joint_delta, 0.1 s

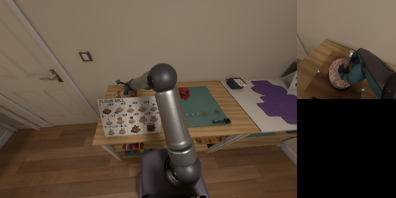R joints -19 43 6 87 -8 6 37, 644 299 140, 3 39 -92, 100 1 3, 17, tips 16 24 124, 15 68 125, 7 45 64, -10 43 57, -22 41 51. Torso joints 726. Base. Camera 20 149 758, 65 -5 -76, -8 -100 0

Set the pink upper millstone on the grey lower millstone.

R500500500500500500500506t499497500i499504500m500500506r500498504l501498504 B500500500
